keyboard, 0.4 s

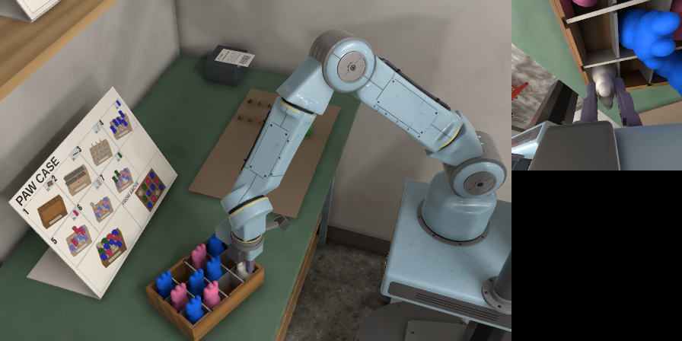R -12 989 755, 0 100 1, -73 0 68, 23. Base. Camera 1866, 0 68 73, 100 -1 0

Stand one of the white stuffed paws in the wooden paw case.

> z15
